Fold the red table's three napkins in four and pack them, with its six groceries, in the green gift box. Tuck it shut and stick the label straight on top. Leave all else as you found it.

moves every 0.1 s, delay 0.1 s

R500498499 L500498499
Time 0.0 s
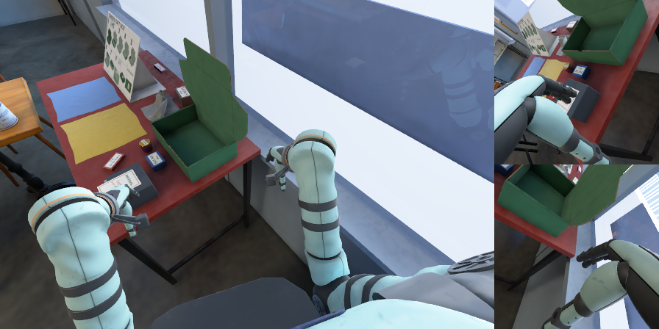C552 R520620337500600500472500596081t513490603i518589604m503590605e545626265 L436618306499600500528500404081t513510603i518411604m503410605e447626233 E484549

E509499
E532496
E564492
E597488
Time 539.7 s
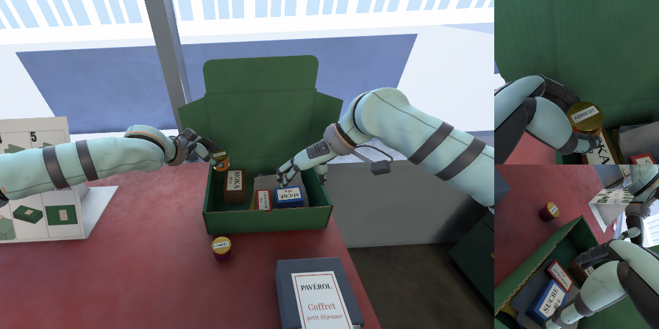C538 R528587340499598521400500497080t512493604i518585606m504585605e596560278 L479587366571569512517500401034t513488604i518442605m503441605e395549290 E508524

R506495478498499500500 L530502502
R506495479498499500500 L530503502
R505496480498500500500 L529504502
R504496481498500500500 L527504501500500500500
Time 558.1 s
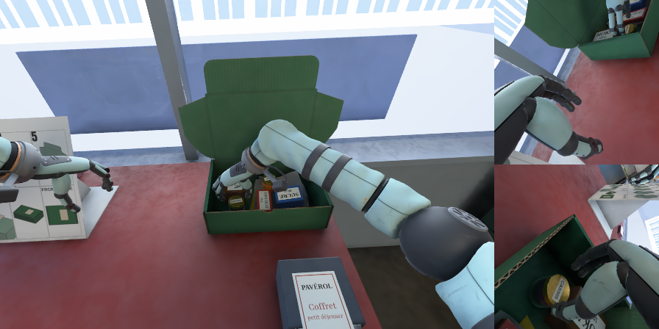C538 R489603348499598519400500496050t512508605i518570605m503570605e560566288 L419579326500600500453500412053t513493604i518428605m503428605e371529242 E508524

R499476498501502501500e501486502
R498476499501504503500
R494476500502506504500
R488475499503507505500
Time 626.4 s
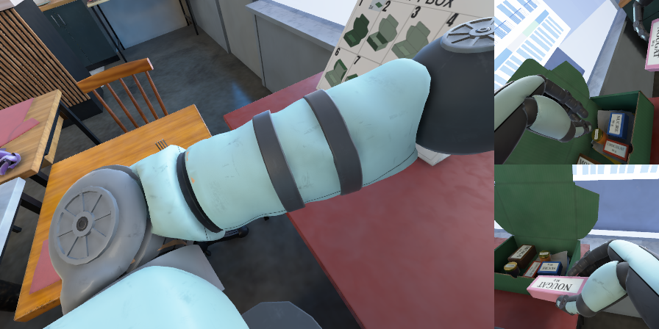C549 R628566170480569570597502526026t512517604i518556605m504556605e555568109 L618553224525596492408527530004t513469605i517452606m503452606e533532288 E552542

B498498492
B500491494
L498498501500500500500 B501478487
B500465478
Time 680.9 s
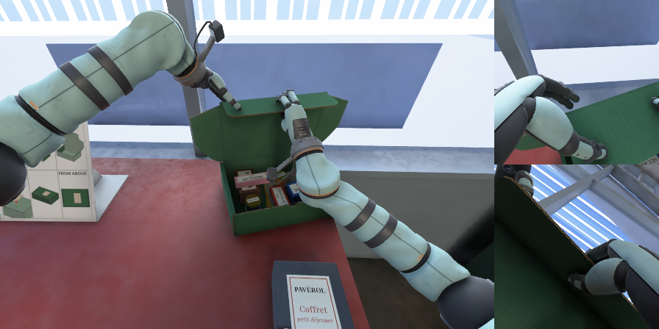C538 R519555372477513596497401513000t514548601i518560605m504560604e584594280 L491552371566575499522479405065t515500605i517422605m503422605e421541296 E502524

Rt500498499i500502500m500503500
Rt500492500i500506500m500506500 Lt494498500
Rt499477502i500512500m500511500
Rt499465503i500517501m500516501
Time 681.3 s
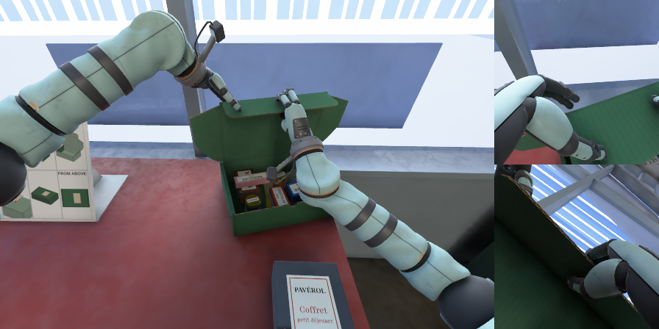C538 R519555372477514596497401513007t514544601i518562605m504563605e584593279 L491552371566575499522479405066t513501605i517422605m503422605e421541296 E502524

Rt499470503m500512501
Ri500506500m500506500
Ri500499500m500499500 Lt495496499
Ri500497500m500497500
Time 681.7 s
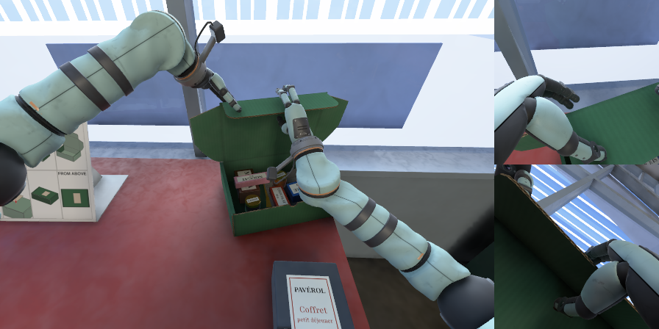C538 R519555372477514596497401513052t513514604i518578606m504577606e584593279 L491552371566575499523479405066t512501605i517422605m503422605e421541296 E502524

R500498498t500498500i500496500m500496500
R500497498i500496500m500496500
R500496498i500495500m500496500 Lt496496500
R500496498m500497500
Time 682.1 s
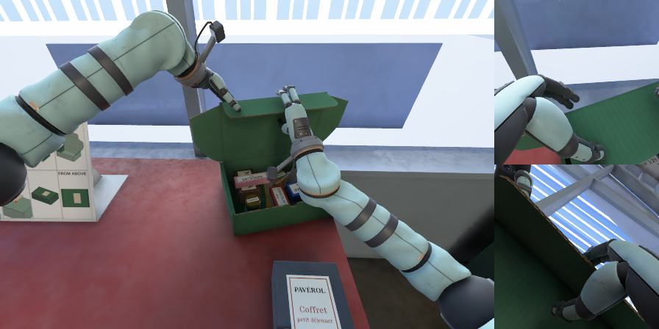C538 R519555372477514596497401514053t513508604i518574605m504574605e584593280 L491552371566575499523479405065t512500604i517422605m503422605e421541296 E502524

R500497497
R500498495
R501498492 Lt496496501
R502498488e507500497
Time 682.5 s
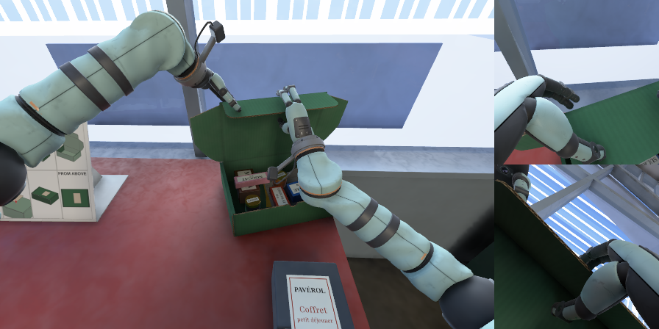C538 R519554371477514596497401513051t513508604i518571606m504571605e584593279 L491552371566575499523479405065t512500604i517422605m503422605e421541296 E502524

R503498484
R504498483
R504497483
R505497484
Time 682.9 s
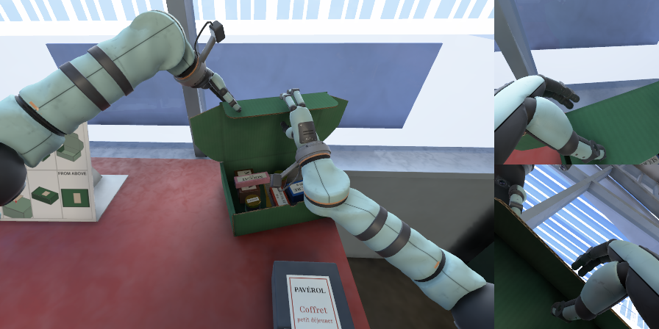C538 R520554365477514596497401514051t513508604i518571606m504571605e588594277 L491552371566575499522479405065t512499605i517422605m503422605e421541296 E502524

R505497487 L500501500
R506496488 L500502500
R509495489 L499504499
R510494490 L499505499
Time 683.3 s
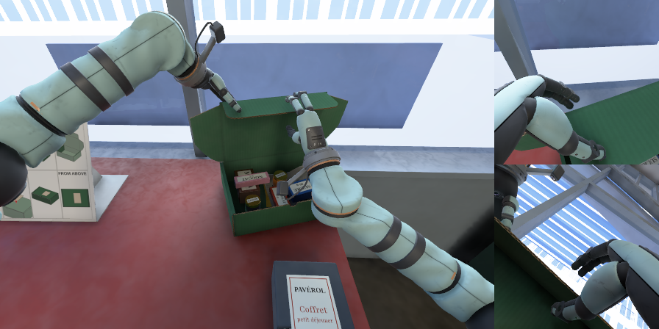C538 R523553359477514596497401514051t513508604i518571606m504571605e592596274 L491552371566575499522479405065t512500605i517422605m503422605e421541296 E502524

R511493490e513495496 L499506500t496496499
R511493491 L499507500
R509494494 L500506500t497496499
R507495495 L499504500
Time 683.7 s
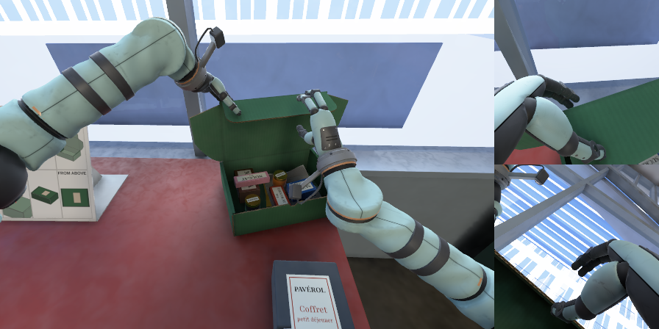C538 R528551354477514596497401514051t513508604i518571606m504571605e597594271 L491554371566575499522479405065t512499604i517422605m503422605e420542296 E502524

L499503500
hold
Lt496498500
hold
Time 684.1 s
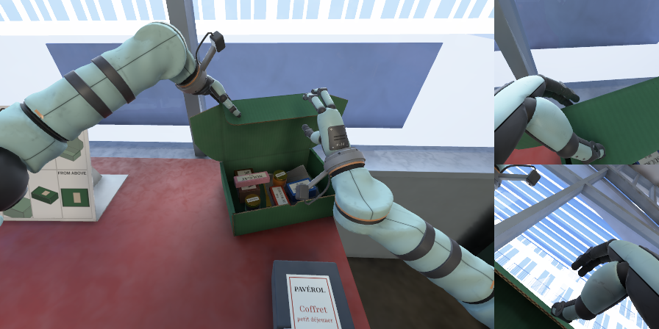C538 R530550353477514596497401514051t513508604i518571606m504571605e599594270 L491556371566575499522479405064t513499604i517422605m503422605e420543296 E502524

Lt498496501i500503500m500503500
L500501499t499497501i500508500m500508500
L500503499t500497500i500512500m500512500
L500505499t500499500i500512500m500512500
L500506499t499499500i500512500m500512500
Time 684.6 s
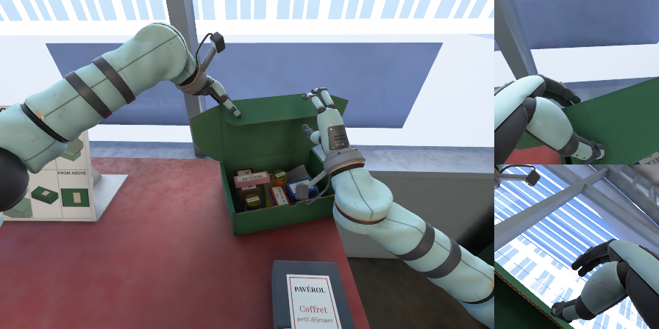C538 R530550353477514596497401513051t513508604i518571606m504571605e599594270 L491556371566575499522479405058t514499604i517428605m503429605e420543296 E502524

L500507500t498497500
L500507501t499488501i500501500m500499500
L500507501t499486501
L500507502
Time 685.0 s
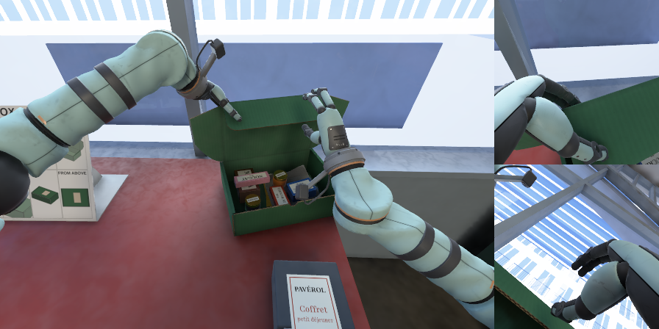C538 R530550353477514596497401513051t513508604i518571606m504571605e599594270 L491558372566575499522479405050t514502604i517439605m503438606e419545296 E502524

L500507503t498492500m500500499
L500506503t498496500m500502499
L500506503t498496500m500501500
L500505503
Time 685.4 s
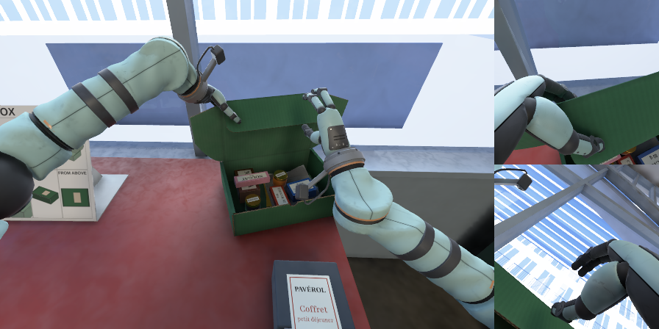C538 R530550353477514596497401513051t513508604i518571606m504571605e599594270 L490561373566575499522479405045t515493605i517437605m503435605e420546297 E502524

L499504503
L499503502t498492499i500504499m500504499
Lt498490499i500506499m500505499
Lt498489499i500506499m500505499
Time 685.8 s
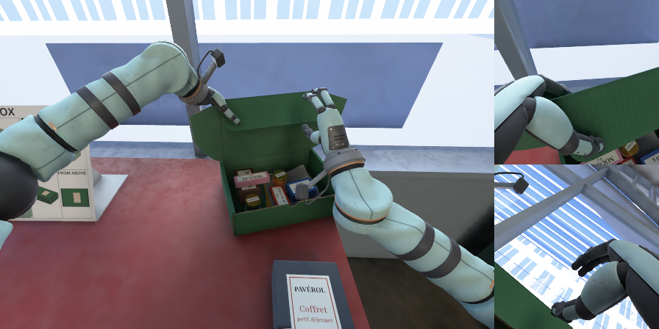C538 R530550353477514596497401513051t513508604i518571606m504571605e599594270 L490563374566575499522479405044t515493605i517437605m503435605e420547297 E502524

Lt498488499i500507499m500506499
Lt499487499i500507499m500507499
Lt499486498i500508498m500507499
L499499499t500486498i500509498m500508499
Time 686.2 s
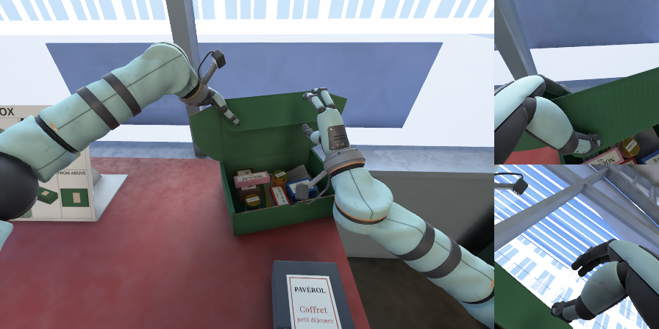C538 R530550353477514596497401514051t513508604i518571606m504571605e599593270 L490563374566575499522479405036t514488604i517441605m503438605e420547297 E502524

Lt501485498i500509498m500508499
Lt501485497i500510498m500509498
Lt502485497i499510498m500509498
Lt502485496i499511497m500510498
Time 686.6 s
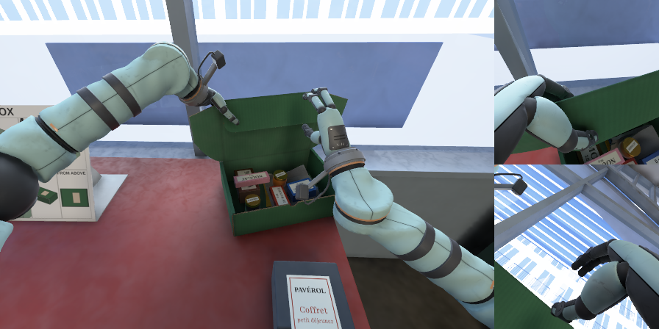C538 R530550353477514596497401514051t513508604i518571606m504571605e599593270 L490563375566575499522479405025t513482604i518446604m503442605e420547296 E502524

Lt502485496i499511497m500509498
Lt502485496i500511497m500508499
L501497498t502490498i500508498
Li500506499m501504500
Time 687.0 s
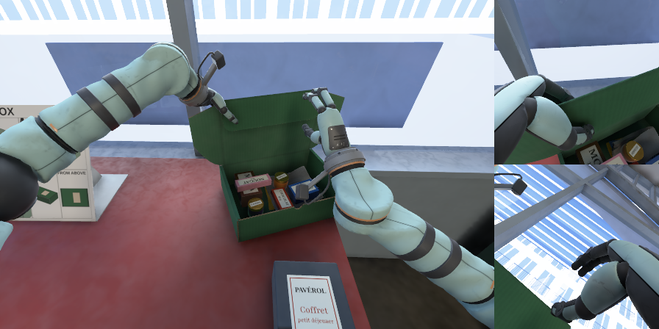C538 R530550353477514596497401514051t513508604i518571606m504571605e599593270 L490563374566575499522479405012t514475603i517452603m503449603e420547296 E502524

Lt502497500i500503500
Lt501500500i500501500m500501500
Lt501502501m500501500
Lt501502500i501500500m500501500
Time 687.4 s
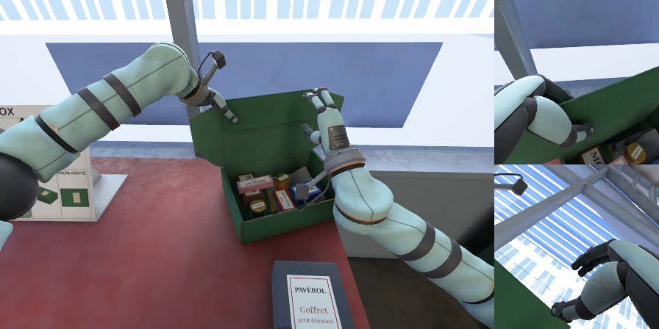C538 R530550353477514596497401513051t513508604i518571606m504571605e599593270 L490563374566575499522479405010t514474603i517452604m504451605e420547296 E502524

Lt501500500m500501500
hold
Lt500497500i499500500m500501500
Lt500498500
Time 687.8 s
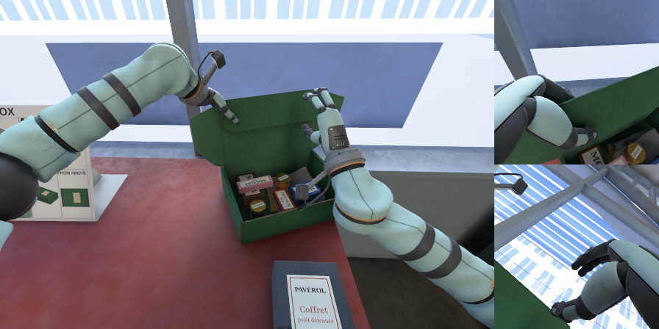C538 R530550353477514596497401513051t513508604i518571606m504571605e599593270 L490563374566575499522479405017t514480604i518451605m503450605e421547297 E502524

Li499500500m500501500
L500498498500499500500t500499500i501500500m500501500
L501497497t500499500i501500500m500500499
L501496496500498500500t500500499i501499500m500499500
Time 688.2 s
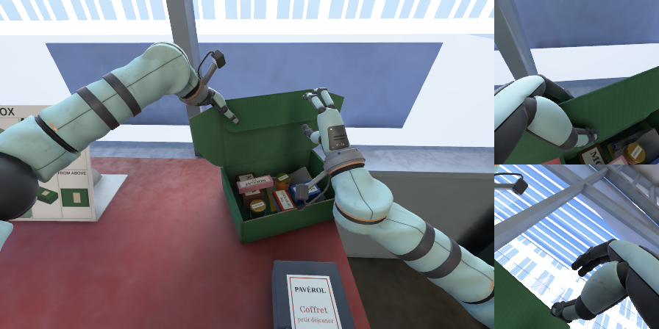C538 R530550353477514596497401513051t513508604i518571606m504571605e599594270 L490563374566575500523479405020t514482605i517450605m503449606e420547297 E502524

L501495495500497500500t500500499i500498499m500498499
L501494495500497500500t501501499m500498499
L501493495500498500500t501503500i500491500m500492499
L501492495500498500500t500507499i500484500m501488498
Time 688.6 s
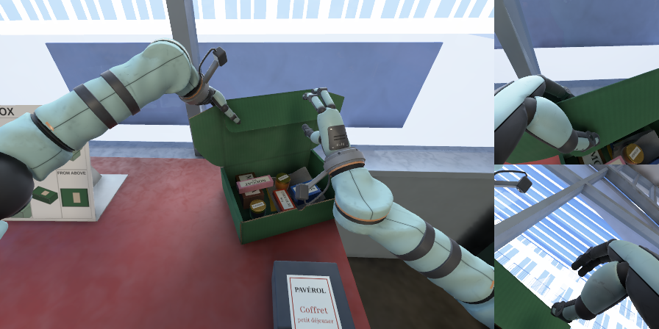C538 R530550353477514596497401514051t513508604i518571606m504571605e599593270 L491561373566575502526479406028t513486605i518446605m503444606e420546296 E502524

L501492496500498500500t499513499i499477499m501480498
L501493497t499519498i499478499m501477497
L501493497t499520498i500486500m500484500
L500492497t499515498m500493501
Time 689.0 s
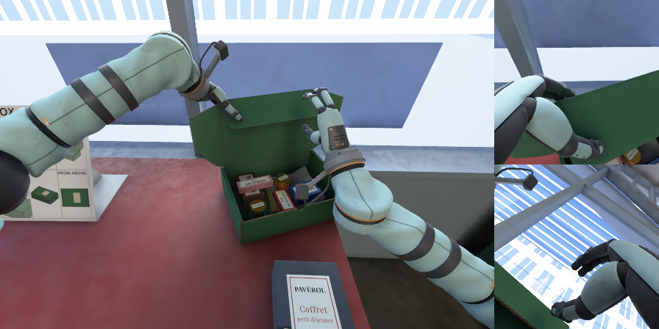C538 R530550353477514596497401513051t513508604i518571606m504571605e599594270 L491559372566575504529479406061t514499604i518425605m504426604e420544296 E502524

L500490498t499509499i500499501m500500502
L500488499
L499487499t499498500
L499485499t500492502
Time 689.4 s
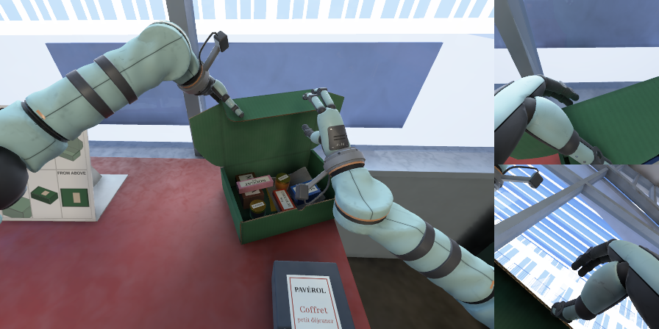C538 R530550353477514596497401514051t513508604i518571606m504571605e599593270 L491555372566575503529479407081t513515602i518419605m504419605e420542296 E502524

L498484500t500491503
L495482499t500491503
L492482498t500493501
L492485498
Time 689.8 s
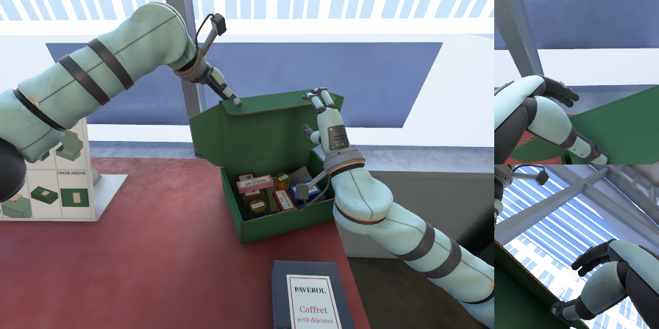C538 R530550353477514596497401514051t513508604i518571606m504571605e599593270 L490549372566575503529479407074t513506604i518419606m504419606e421539296 E502524

L493489498
L496494498
hold
hold
